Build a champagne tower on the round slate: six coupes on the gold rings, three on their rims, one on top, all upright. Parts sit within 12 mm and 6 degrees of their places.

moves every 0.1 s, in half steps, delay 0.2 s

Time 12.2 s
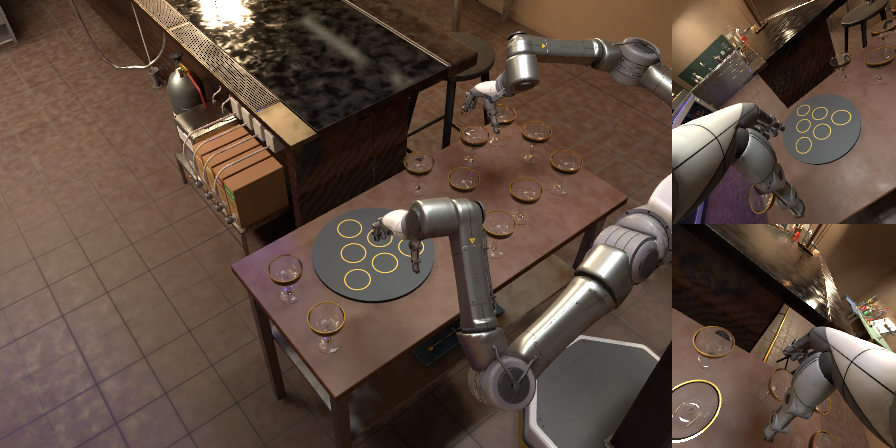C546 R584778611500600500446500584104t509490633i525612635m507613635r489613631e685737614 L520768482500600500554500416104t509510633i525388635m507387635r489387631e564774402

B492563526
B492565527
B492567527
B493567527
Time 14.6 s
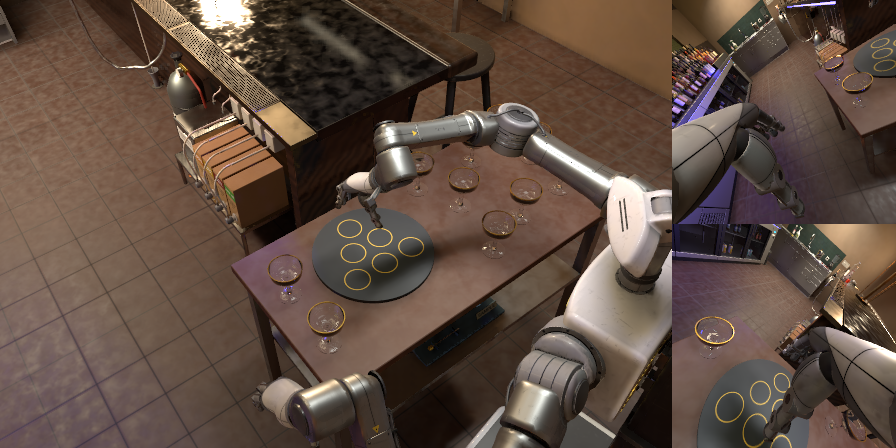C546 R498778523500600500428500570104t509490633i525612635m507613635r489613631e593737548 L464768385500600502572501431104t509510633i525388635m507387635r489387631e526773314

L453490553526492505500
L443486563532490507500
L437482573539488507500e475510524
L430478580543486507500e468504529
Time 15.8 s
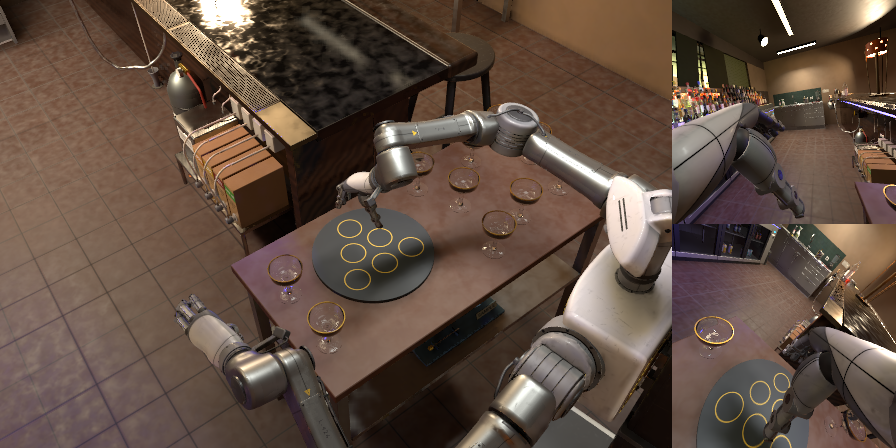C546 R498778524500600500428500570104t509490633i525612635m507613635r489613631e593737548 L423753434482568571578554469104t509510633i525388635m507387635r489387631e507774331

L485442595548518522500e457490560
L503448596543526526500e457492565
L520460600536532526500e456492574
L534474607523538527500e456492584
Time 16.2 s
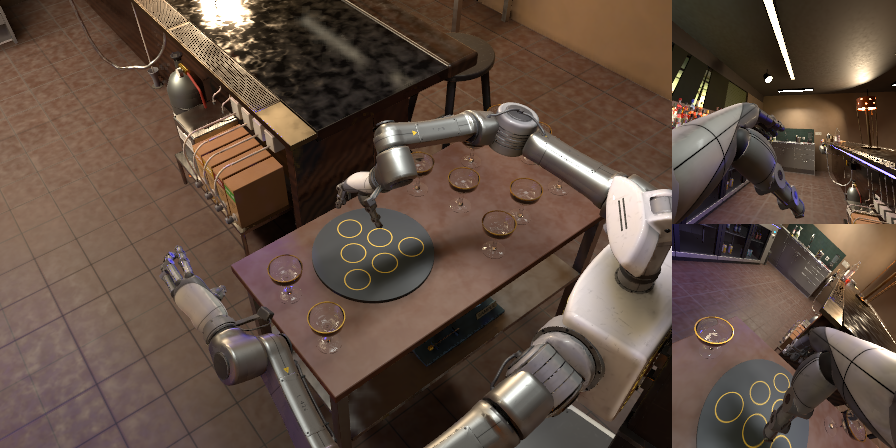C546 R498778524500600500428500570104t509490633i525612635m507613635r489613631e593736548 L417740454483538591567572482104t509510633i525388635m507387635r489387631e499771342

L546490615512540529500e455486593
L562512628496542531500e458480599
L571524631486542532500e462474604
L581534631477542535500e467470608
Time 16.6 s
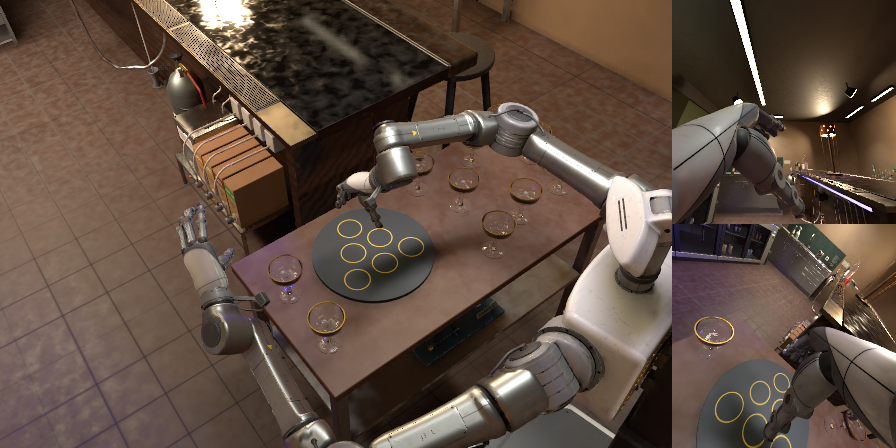C546 R498778524500600500428500570104t509490633i525612635m507613635r489613631e593736548 L424736477503524597546586477104t509510633i525388635m507387635r489387631e490768357

L588544624470542535500e470458607
L588552609461542534500e476448604
L583556591455540532500e483444602
L575558572450536532500
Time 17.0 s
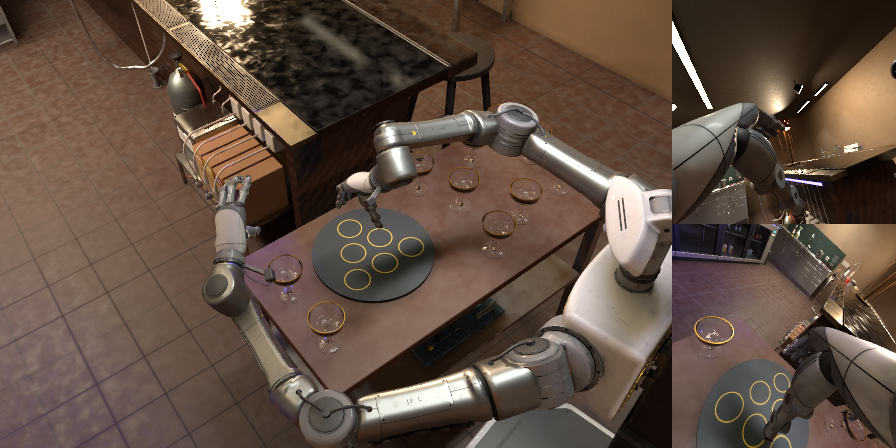C546 R498778524500600500428500570104t509490633i525612635m507613635r489613631e593736548 L440745503522543587515587453104t509510633i525388635m507387635r489387631e483762377

L563558554447532532500
L547552534446528531500
L529546517447522529500
L517536504448516528500
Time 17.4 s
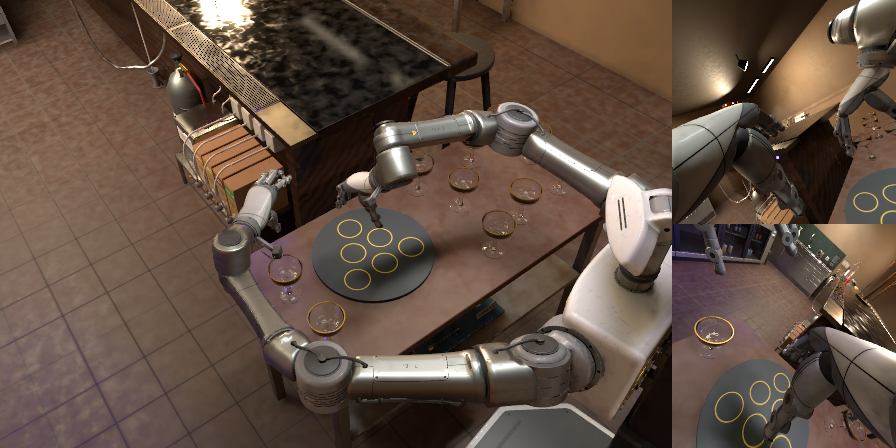C546 R498778524500600500428500570104t509490633i525612635m507613635r489613631e593736548 L454759515527575560483565426104t509510633i525388635m506387635r489387631e481750394

L506526492451510527500
L497514483455504525500
L490506479461502522500
L487500479466500518500
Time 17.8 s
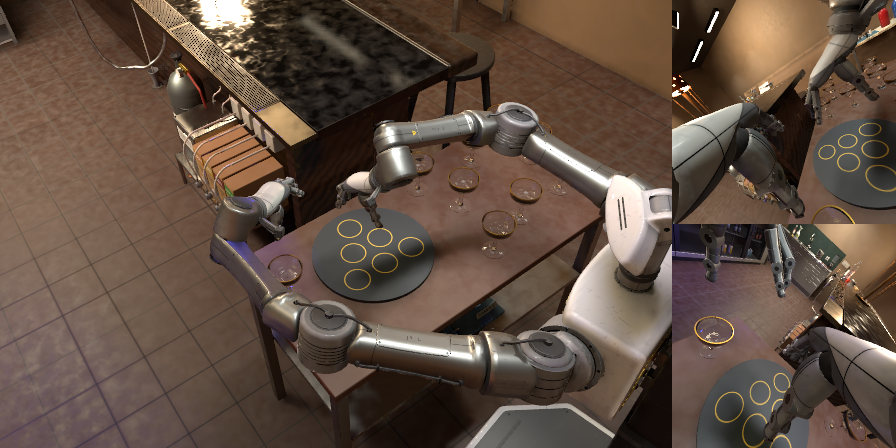C546 R498778524500600500428500570104t509490633i525612635m507613635r489613631e593736548 L456768514516595527465531411104t509510633i525388635m506387635r489387631e483736407

L489496481472498517500
L491494484478498514500
L494492487486498510500
L498494492492498504500
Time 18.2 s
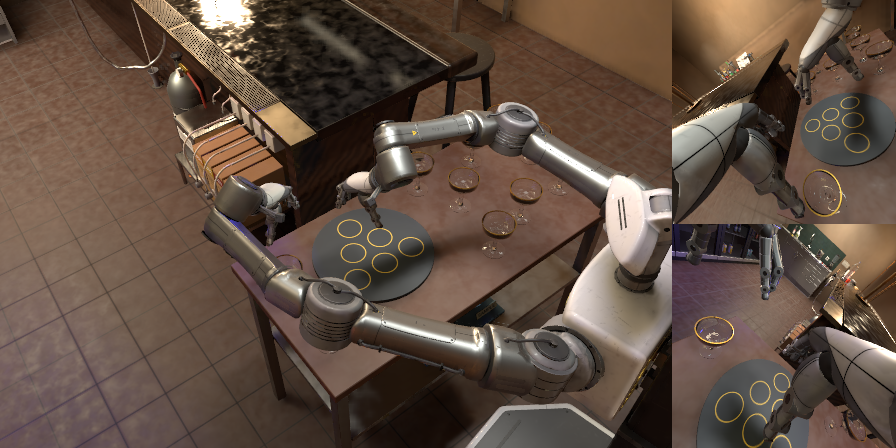C546 R498778524500600500428500570104t509490633i525612635m507613635r489613631e593736548 L452769509503600505464506407104t509510633i525388635m506387635r489387631e485728413

hold
hold
hold
hold
hold
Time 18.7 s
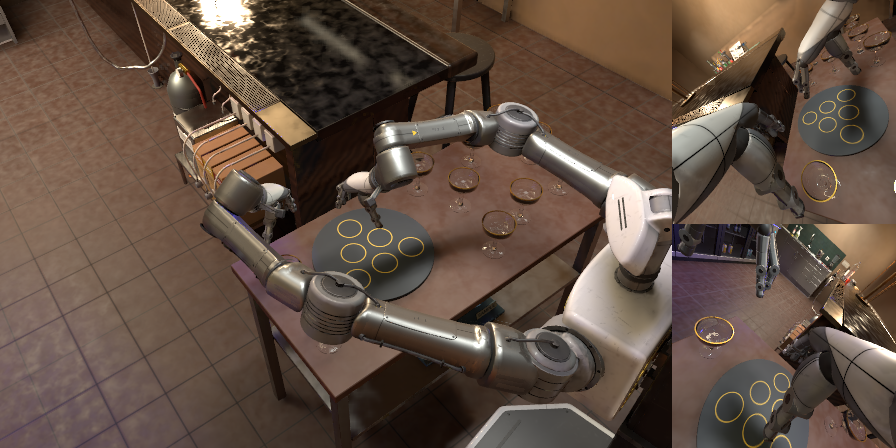C546 R498778524500600500428500570104t509490633i525612635m507613635r489613631e593736548 L451768508500600500464500407104t509510633i525388635m506387635r489387631e486725415

L507496500
L510496499
L507496500
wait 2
R513502516t500501500i500499500m500499500r500499500 L504520498t500499500i500501500m500501500r500501500
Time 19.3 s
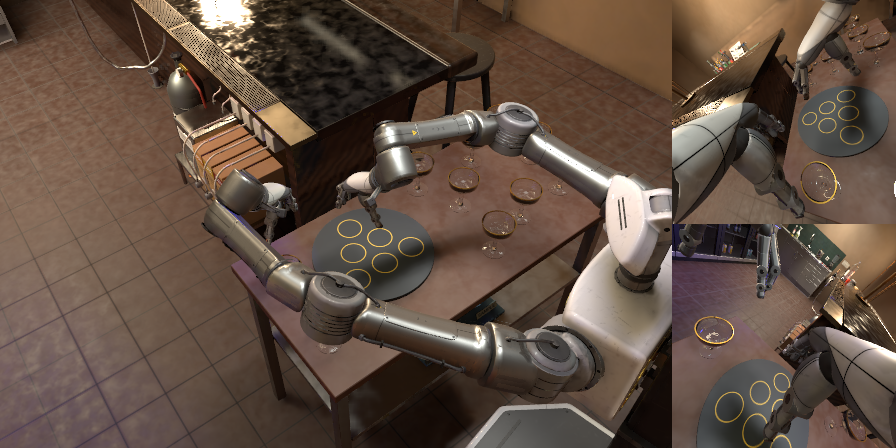C546 R498778524500600500428500570104t509490633i525612635m507613635r489613631e593736548 L451768508500600500464500407104t509510633i525388635m506387635r489387631e486724414

R524506535t500503501 L504546498t500496501i500502501
R537510563500502500500t500509502i500495501m500496500r500499500 L503580499t500491502i500505501m500504500
R548514580500504500500t500500501i500500501m500499500 L504602501t500501500i500501500m500501500r500501500
R553518590 L504614501t500502500i500499500
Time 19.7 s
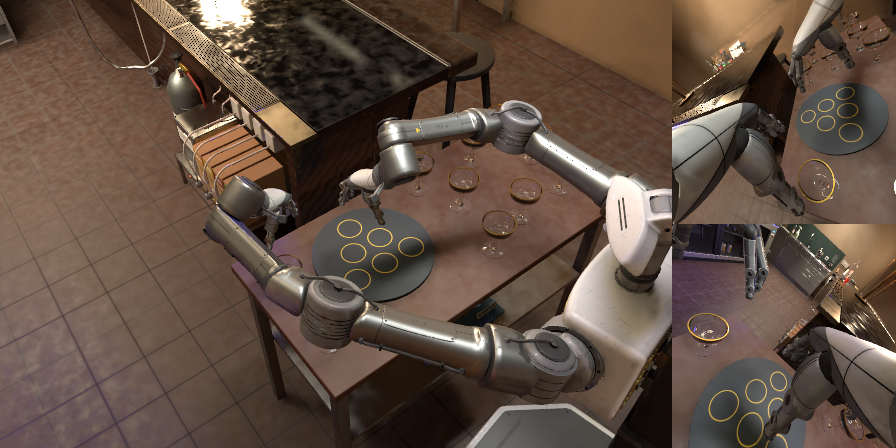C546 R501779528500600500428500570103t509492634i525611635m507612635r489612631e595737551 L451774507500600500464500407103t509508634i525389635m506388635r489388631e486726414

R556520593500504500500 L504610498
R556518593500504500500e563526542 L504588498t500501500
R557518591500504500500 L504560498t500501500
R557520591500504500500 L503528499
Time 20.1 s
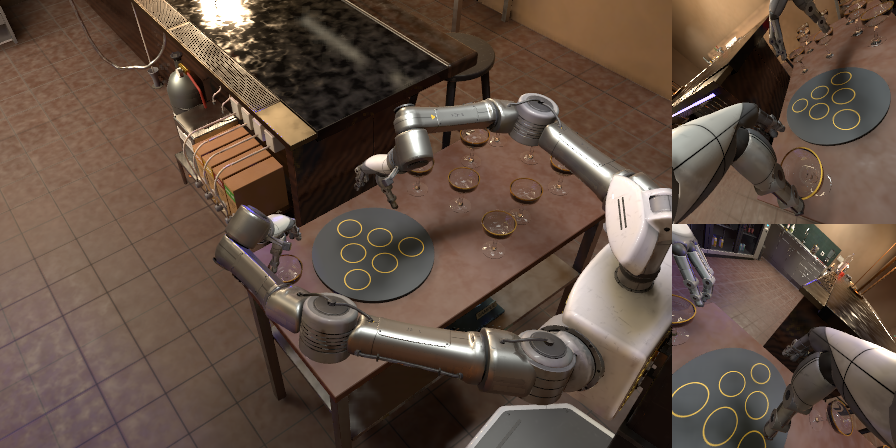C546 R511783547500600500430500572102t509492633i525610636m507611635r489612631e608739561 L451797508500600500464500407103t509508634i525389635m506389635r489388631e483737412

R556520593500506500500 L503510499
R554520591500506500500
R554522591500506500500
R554524591
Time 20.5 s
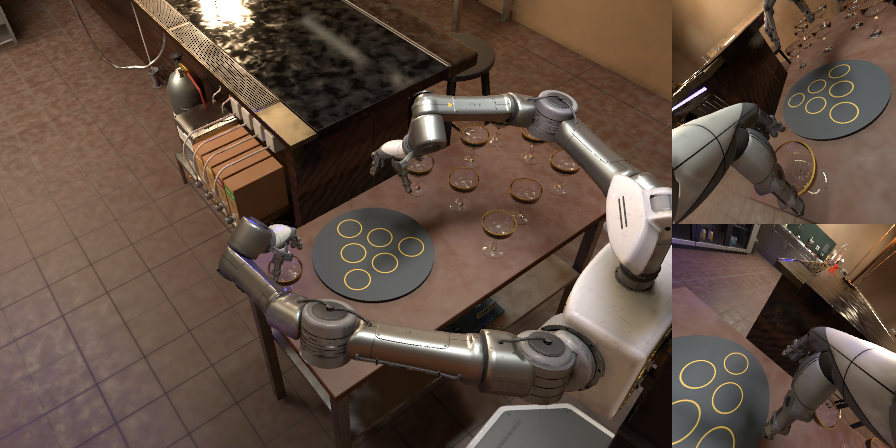C546 R522788566500600500433500574102t509492633i525610636m507611635r489612631e622743568 L451803508500600500464500407103t509509633i525389635m506389635r489388631e483742412

R554524591500504500500
R556526590500504500500
R554528589500504500500
R551530586502504501500
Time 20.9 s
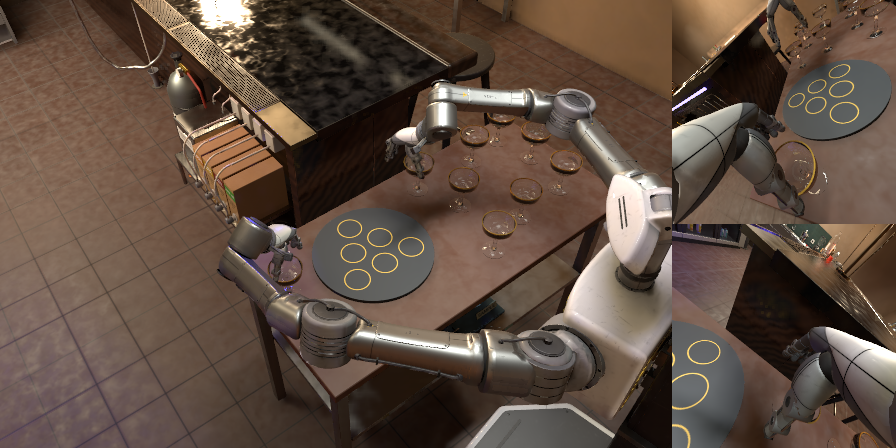C546 R532793585500600500435500576102t509492633i525610636m507611635r489612631e635746573 L451803508500600500464500407103t509509633i525389635m506389635r489388631e483742412

R548534580502504501500
R538532559
R524528535
R512516515
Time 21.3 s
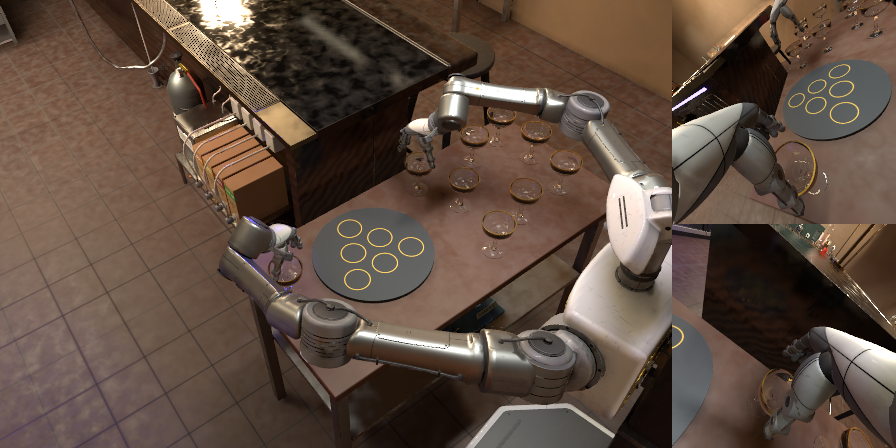C546 R542800602500600500437500577102t509492633i525610636m507611635r489612631e645749575 L451803508500600500464500407103t509509633i525389635m506389635r489388631e483742412

hold
hold
hold
R501498498
hold
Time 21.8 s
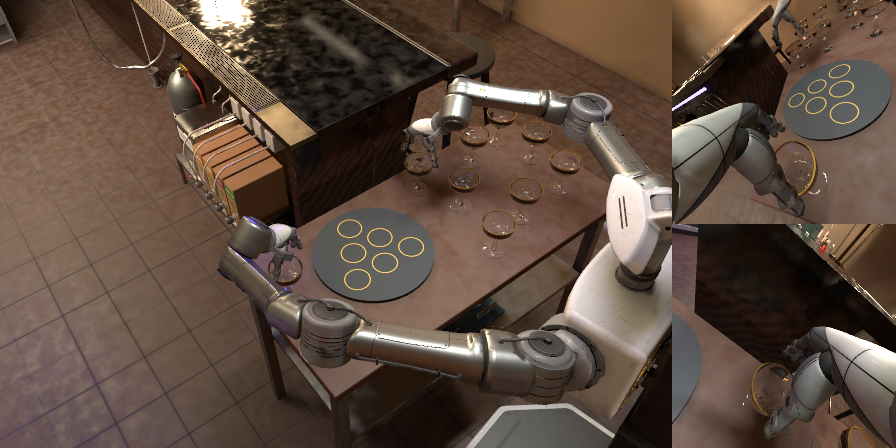C546 R544803605500600500437500578102t509492633i525610636m507611635r489612631e648751575 L451803508500600500464500407103t509509633i525389635m506389635r489388631e483742412

R502496497 L501498498
hold
L502498497
L502498497
hold
R501500498
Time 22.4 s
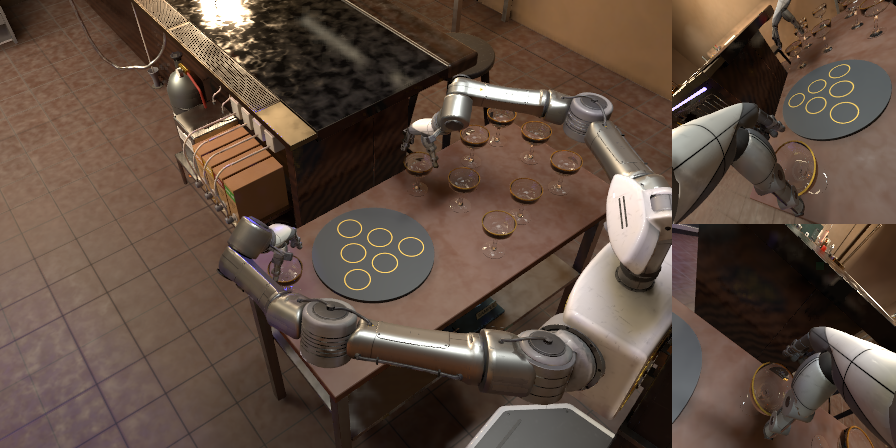C546 R544803605500600500437500578102t509492633i525610636m507611635r489612631e648751575 L451803508500600500464500407103t509509633i525389635m506389635r489388631e483742412

R500512500
R499524502
R497536501
R498542499t500503501m500498500r500498500e492532497
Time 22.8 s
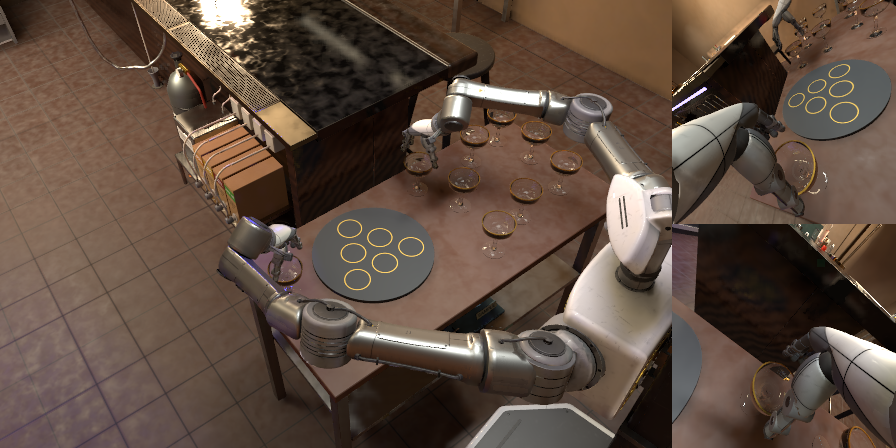C546 R544804605500600500437500578102t509492633i525610636m507611635r489612631e648751575 L451803507500600500464500407103t509509633i525389635m506389635r489388631e483742412

R500536500t501507501i500498500m500495500r500495500
R503524499t502510501i500494500m500492500r500492500
R503510499t502511500i500492500m500490500r500490500
Rt501508499i500506498m500489500r500489500
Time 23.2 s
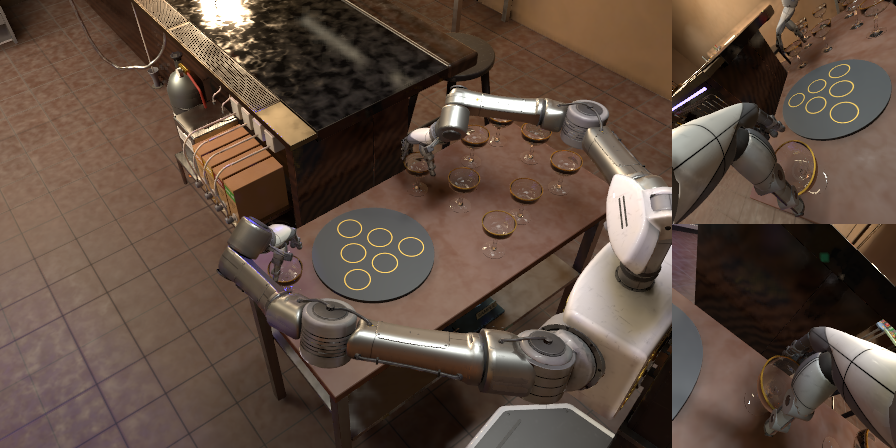C546 R543812606500600500437500578095t510496634i525607636m506608635r489609631e647756575 L451803508500600500464500407103t509509633i525389635m506389635r489388631e483742412

R501498498t500498500i500507499m500499500r500495500
Rt499503501i500501500m500499500r500499500
Rt500511501i500491501m500499500r500502500
Rt500517501i500489502m500497500r500501500
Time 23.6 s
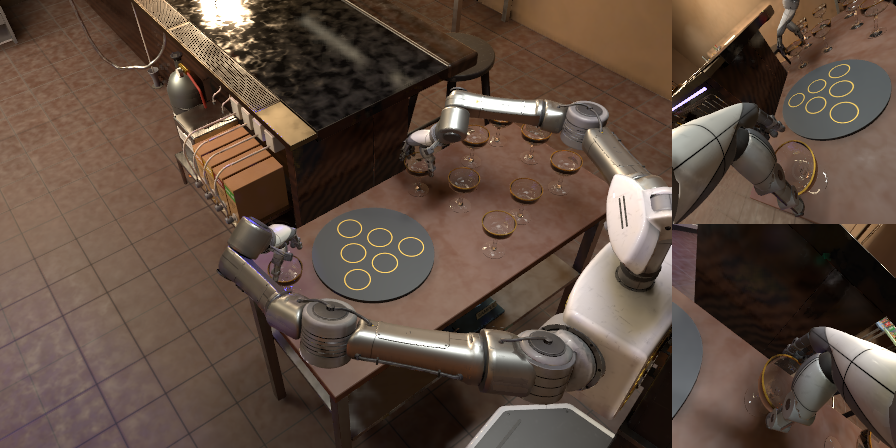C546 R544813606500600500437500578090t510500634i525611635m506602635r489599631e647757575 L451803508500600500464500407103t509509633i525389635m506389635r489388631e483742412

R501494498t500513500r500498500
R499480497t500511500i500495501m500492500r500496500
R496462492t499511500
R479446470500498500500t499511500r500496500
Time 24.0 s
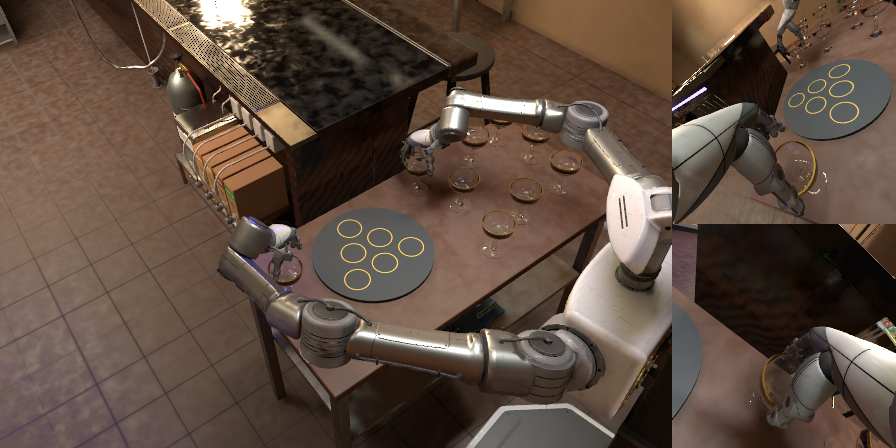C546 R544813606500600500437500578083t511504634i525603637m506604635r489601631e647757575 L451803508500600500464500407103t509509633i525389635m506389635r489388631e483742412

R460440445500494500500t499512500i499496500m500494500r500496500
R443448423500488500500t499513500m500493500
R433460412500486500500t499512500r501496500
R431472409498486499500t499512500r501495500
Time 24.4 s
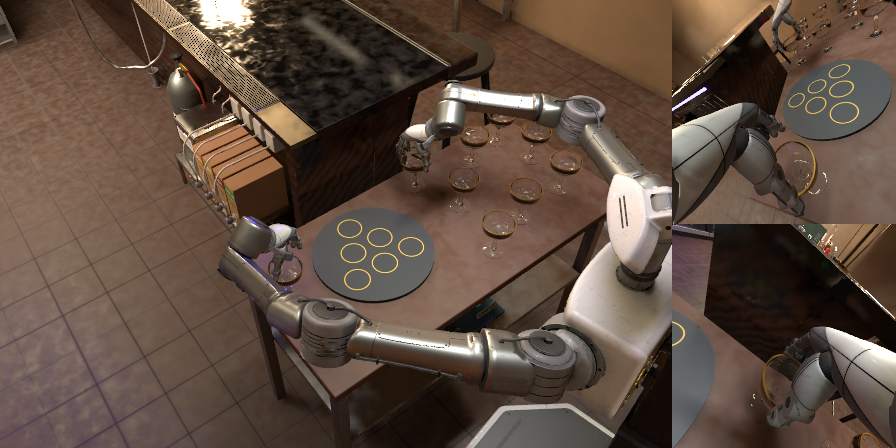C546 R538803598500600500435500576081t511504634i525600637m506602635r488599631e644753574 L451803508500600500464500407103t509509633i525389635m506389635r489388631e483742412

R431478406500484500500t499512500
R431484406500484500500t499512500
R431488406499484502500t499512500
R429492407499484502500t499512500
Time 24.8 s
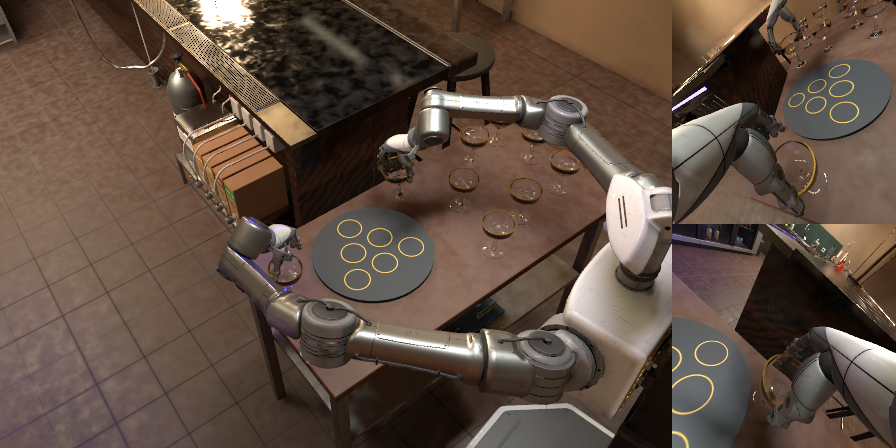C546 R523798580500600500427500568080t511505634i525600636m506602636r488599631e631750572 L451803508500600500464500407103t509509633i525389635m506389635r489388631e483742412

R432496407500484500500t499512500e424514466
R431500406500484500500t498512500e422510462
R431506409500484500500t498512500e424508459
R432510411501486503500t498512500e424510452
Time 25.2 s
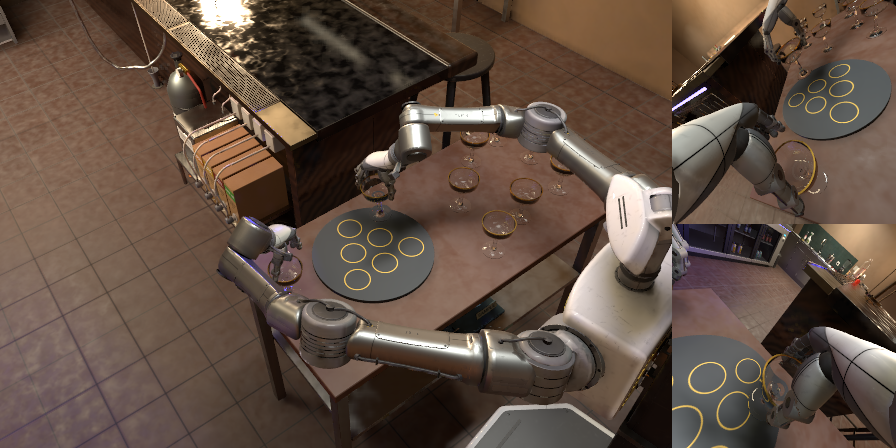C546 R509797561501600500420501560080t511505634i525600636m506602636r488599631e617750566 L451803507500600500464500407103t509509633i525389635m506389635r489388631e483742412

R437516415501490503500t498512500e430516451 Le501508513
R455524434499494502500t498512500
R473530461t498512500
R488512485t498512500
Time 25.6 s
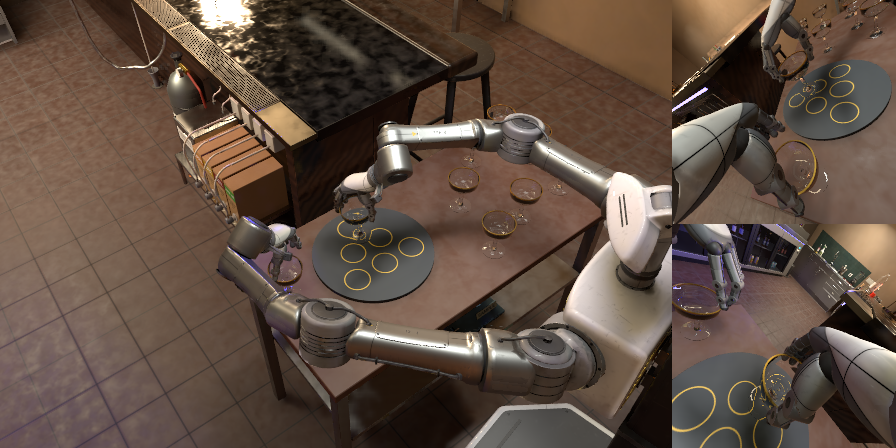C546 R494800543500600500415500552080t511505634i525600636m506602636r488599631e602751557 L451803507500600500464500407104t509509633i525389635m506389635r489388631e483741412

R501504496t498512500
Rt498512500
Rt497512500
Rt497512500
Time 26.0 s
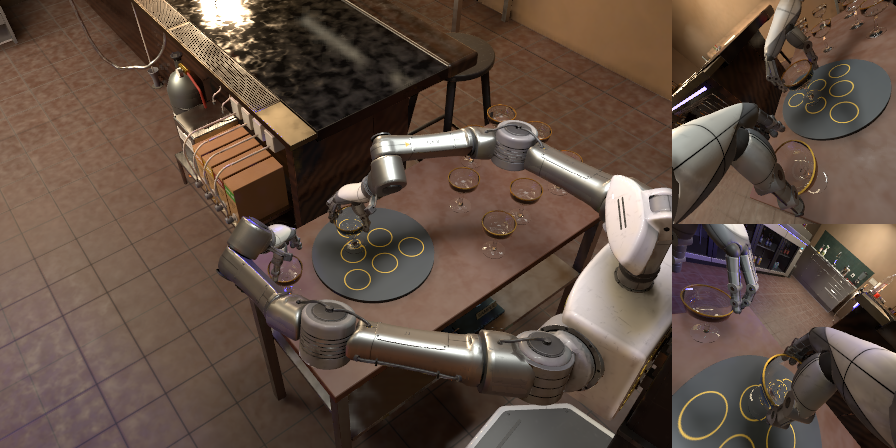C546 R492803539500600499415500552080t511505634i525600636m506602636r488599631e598753554 L451803507500600500464500407104t509509633i525389635m506389635r489388631e483742412

Rt497512500
Rt497512500
Rt497512500
Rt497512500
R504496501t497512500i500498500
Rt497512500
Rt497512500
R506496499t496512500
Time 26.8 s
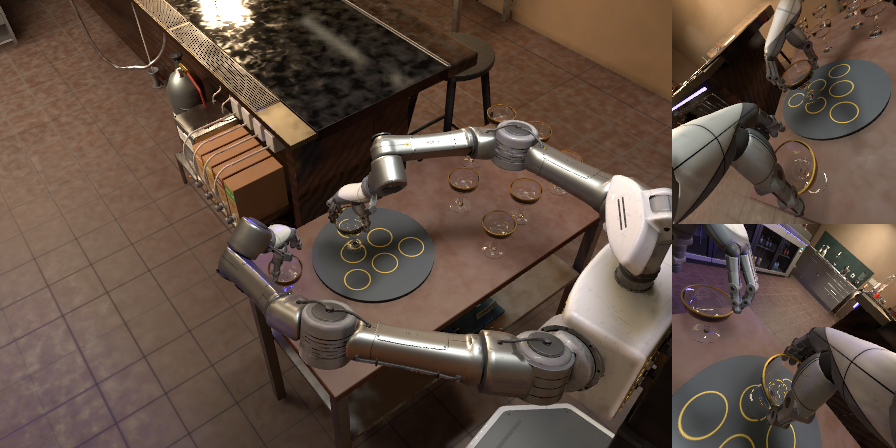C546 R492803540500600499415500552080t511504634i525600636m506602636r488599631e598753554 L451803507500600500464500407104t509509633i525389635m506389635r489388631e483742412

Rt496512500
R503504499t496512500
R503516499t496512500
R503524499t496512500
R503524499t496512500
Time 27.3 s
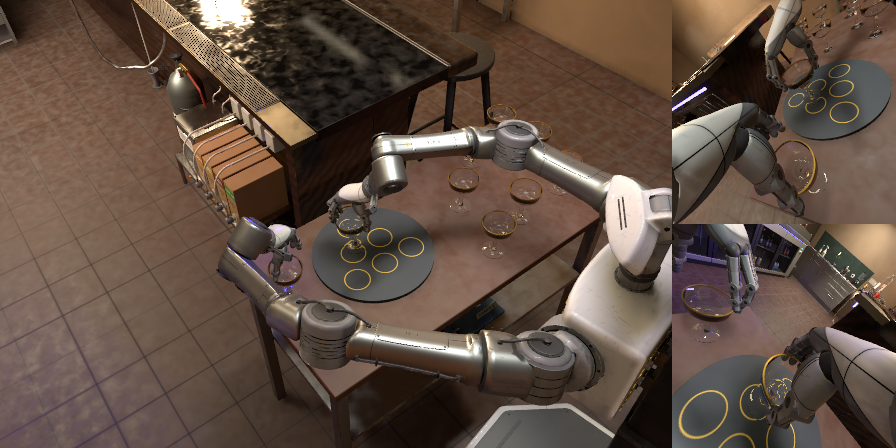C546 R492804539500600499415500552080t511504634i525600636m506602636r488599631e598754554 L451803507500600500464500407104t509509633i525389635m506389635r489388631e483742412

R503520499t496512500
R503512499t496512500
R503504499t498506500i500499500m500497500r501498500
Rt500501500i500499500m500499500r500500501
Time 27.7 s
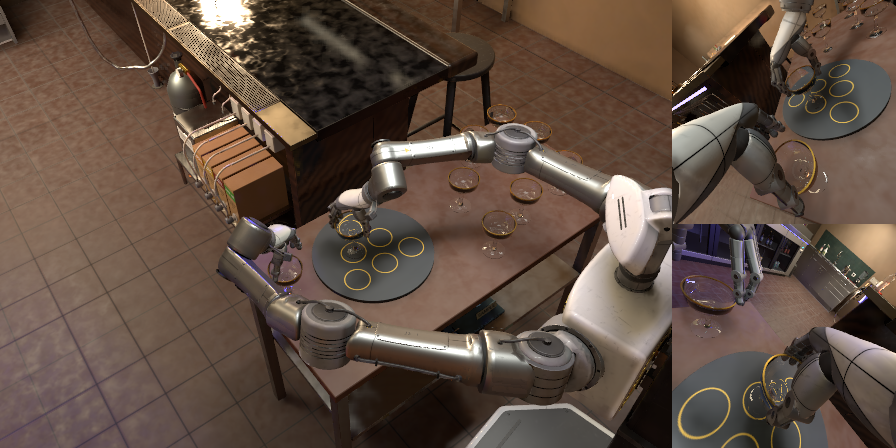C546 R492809539500600499415500552080t511504634i525600636m506602636r488599631e598756554 L451803507500600500464500407104t509509633i525389635m506389635r489388631e483742412

R503496499t500499500i500501500m500501500r500501500
Rm500501500
Rt500499500i500502500m500501500r500501499
Ri500502500m500502500r500502500
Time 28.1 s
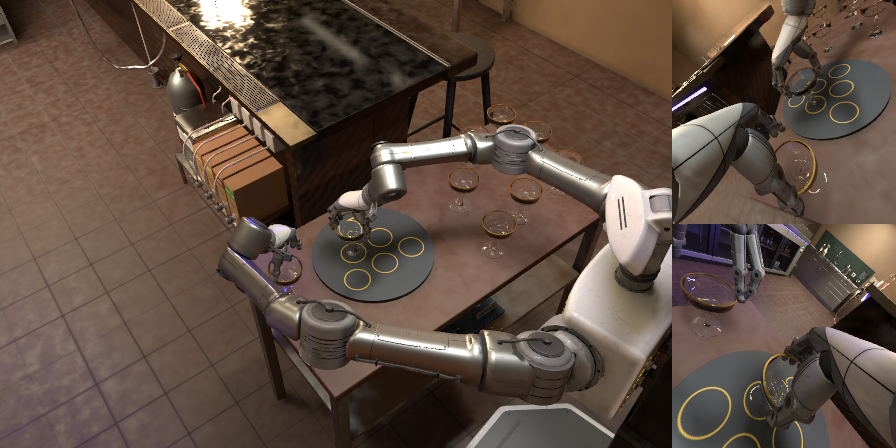C546 R492810539500600499415500552082t511503634i525600636m507602636r488599632e598757554 L451803507500600500464500407104t509509633i525389635m506389635r489388631e483742412

Rt499495500i500505500m500505500r500506500
Rt498490500i500506500m500509500r500509500
Rt498490499i500506500m500506500r500509500
Ri500505499r500506500
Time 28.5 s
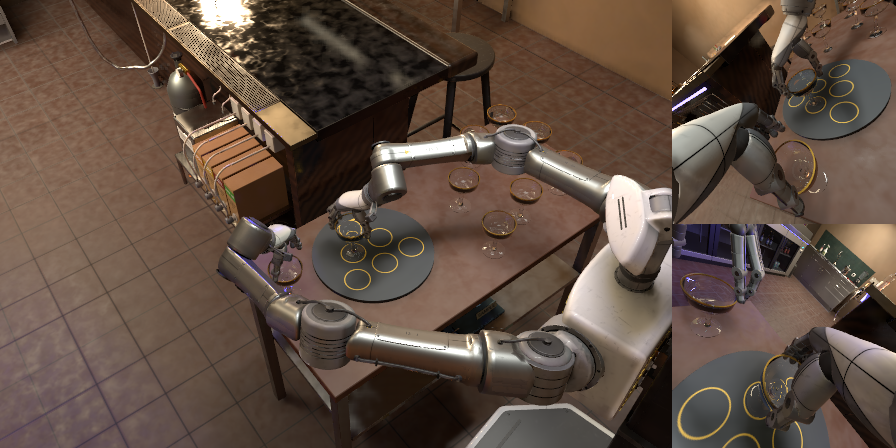C546 R492810539500600499415500552087t510501634i525603636m507605636r488602631e598757553 L451803507500600500464500407104t509509633i525389635m506389635r489388631e483742412

Rt500498500
hold
R503496499
R503488499
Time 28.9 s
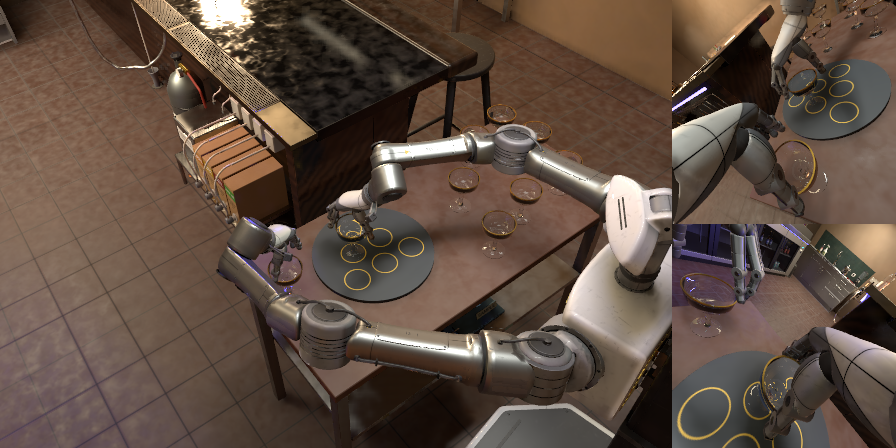C546 R492810539500600499415500552103t509491633i525609636m507611636r488611631e598757553 L451803507500600500464500407104t509509633i525389635m506389635r489388631e483742412

R504476501
R512462503
R522452510
R547456524
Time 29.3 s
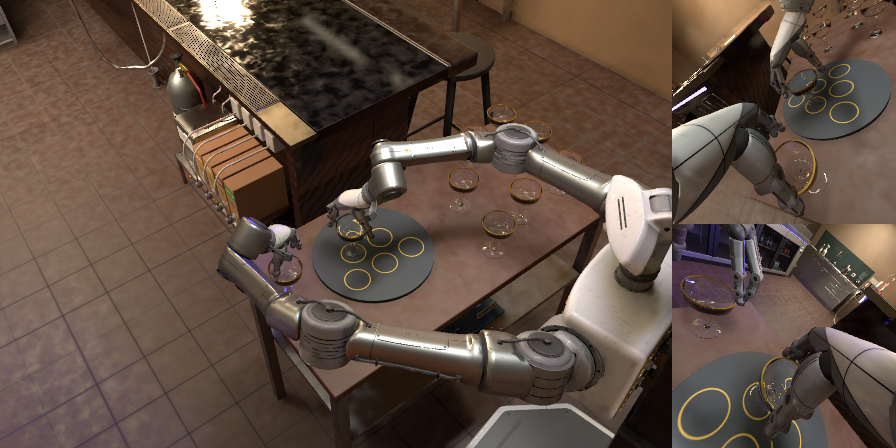C546 R492808539500600499415500552103t509491633i525609636m507611636r488612631e598755554 L451803507500600500464500407104t509509633i525389635m506389635r489388631e483742412

R573464539
R592474549e579498550
R599480554501498498500
R599488554
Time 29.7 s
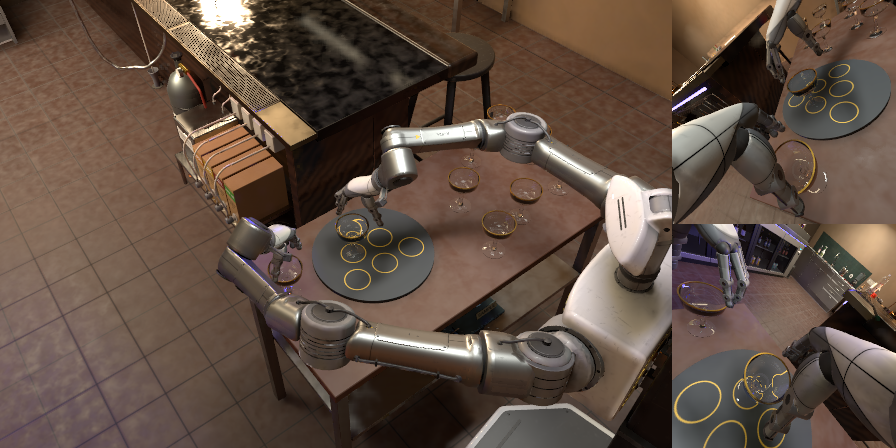C546 R500799544499600500415500552103t509491633i525609636m507611636r488612631e606751560 L451803507500600500464500407104t509509633i525389635m506389635r489388631e483742412

R599490554
R600494552
R600496555
R600498555
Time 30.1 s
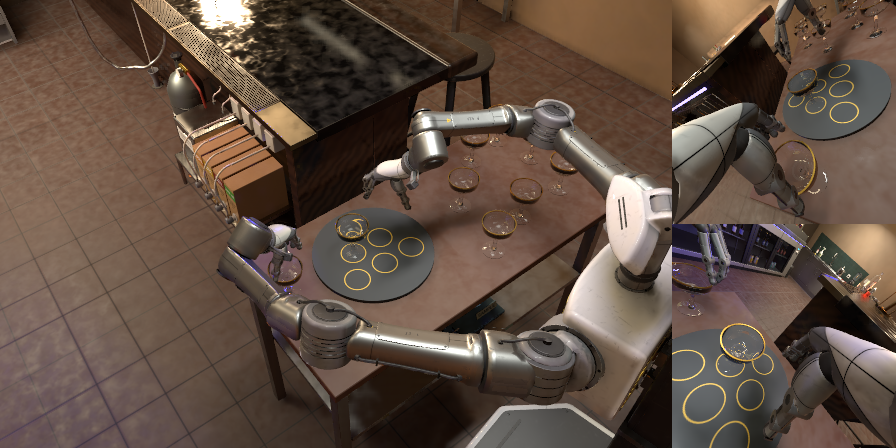C546 R520796555499600501414499551103t509491633i525609636m507611636r488612631e625750569 L451803507500600500464500407104t509509633i525389635m506389635r489388631e483742412

R600498555
R600500552
R600504552
R599506554
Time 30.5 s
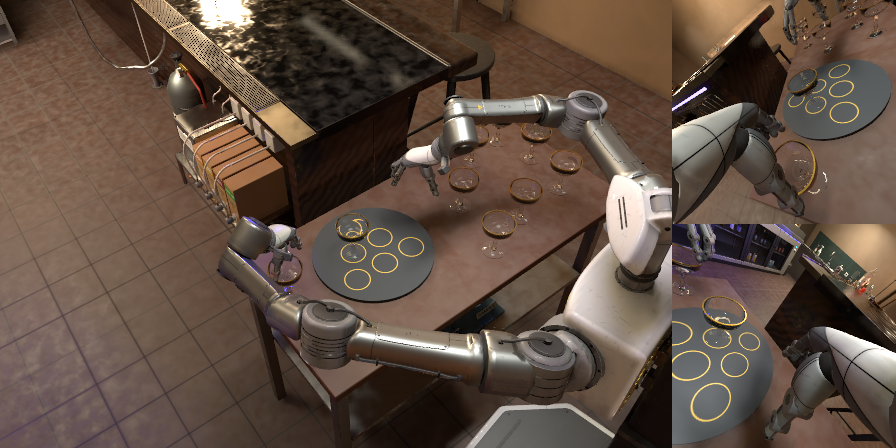C546 R540796566500600501414499551103t509491633i525609636m507611636r488612631e647749575 L451803507500600500464500407104t509509633i525389635m506389635r489388631e483742412

R597508553
R595512552
R592516549
R573520539
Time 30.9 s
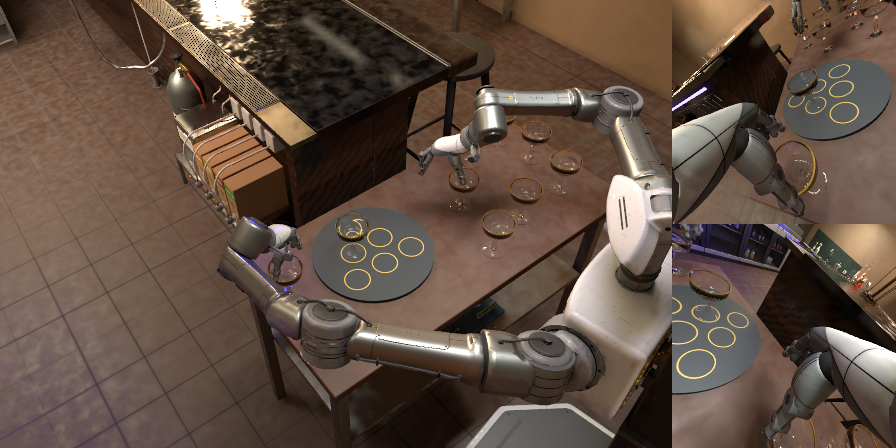C546 R560797577500600500414500551103t509491633i525609636m507611636r488612631e669747575 L451803508500600500464500407104t509509633i525389635m506389635r489388631e483742412

R548524525
R522518510
R508506503
hold
